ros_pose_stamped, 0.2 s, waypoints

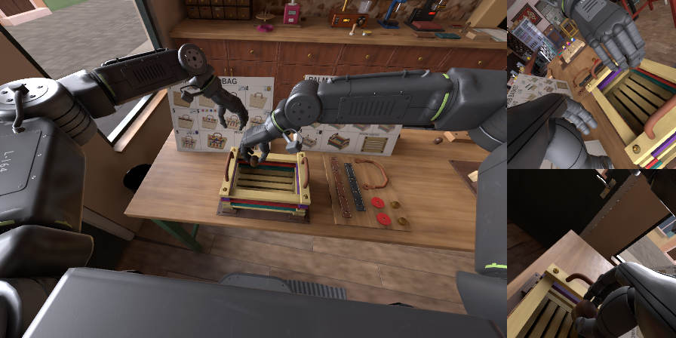R 433 36 209, 1 0 -100, 10 100 0, 21, tips 13 22 104, 18 56 105, 4 56 105, -11 51 102, -23 52 92. L 562 119 213, -1 0 -100, 3 100 0, 38, tips 13 -14 105, 18 -64 105, 3 -64 105, -11 -66 102, -23 -66 92. Base. Camera 128 8 572, 59 6 -80, 10 -99 0
right_pose: {position: {x: 0.4334, y: 0.0356, z: 0.2086}, orientation: {x: 0.048, y: 0.999, z: -0.002, w: 0.005}}
right_gripper: {position: 0.0208}
right_thumb: {thumb_x: 0.0130, thumb_y: 0.0224, thumb_z: 0.1040}
right_index: {index_x: 0.0178, index_y: 0.0560, index_z: 0.1054}
right_middle: {middle_x: 0.0036, middle_y: 0.0555, middle_z: 0.1052}
right_ring: {ring_x: -0.0107, ring_y: 0.0511, ring_z: 0.1024}
right_little: {little_x: -0.0232, little_y: 0.0522, little_z: 0.0918}
left_pose: {position: {x: 0.5620, y: 0.1186, z: 0.2128}, orientation: {x: -0.017, y: -1.000, z: 0.002, w: 0.003}}
left_gripper: {position: 0.0380}
left_thumb: {thumb_x: 0.0127, thumb_y: -0.0137, thumb_z: 0.1046}
left_index: {index_x: 0.0181, index_y: -0.0640, index_z: 0.1053}
left_middle: {middle_x: 0.0034, middle_y: -0.0645, middle_z: 0.1051}
left_ring: {ring_x: -0.0109, ring_y: -0.0656, ring_z: 0.1020}
left_little: {little_x: -0.0233, little_y: -0.0663, little_z: 0.0916}
base: {forward: 0.0000, left: 0.0000, turn_left: 0.000}

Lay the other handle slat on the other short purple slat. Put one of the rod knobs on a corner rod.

right_pose: {position: {x: 0.3899, y: 0.0992, z: 0.2101}, orientation: {x: -0.048, y: 0.999, z: 0.002, w: 0.000}}
right_gripper: {position: 0.0058}
right_thumb: {thumb_x: 0.0137, thumb_y: 0.0330, thumb_z: 0.1013}
right_index: {index_x: 0.0173, index_y: 0.0494, index_z: 0.1036}
right_middle: {middle_x: 0.0039, middle_y: 0.0508, middle_z: 0.1035}
right_little: {little_x: -0.0232, little_y: 0.0527, little_z: 0.0918}
left_pose: {position: {x: 0.5625, y: 0.1192, z: 0.2120}, orientation: {x: -0.016, y: -1.000, z: 0.001, w: 0.001}}
left_gripper: {position: 0.0381}
left_thumb: {thumb_x: 0.0128, thumb_y: -0.0140, thumb_z: 0.1046}
left_index: {index_x: 0.0180, index_y: -0.0633, index_z: 0.1052}
left_middle: {middle_x: 0.0034, middle_y: -0.0645, middle_z: 0.1050}
left_ring: {ring_x: -0.0109, ring_y: -0.0657, ring_z: 0.1020}
left_little: {little_x: -0.0233, little_y: -0.0664, little_z: 0.0916}
base: {forward: 0.0002, left: -0.0001, turn_left: 0.000}
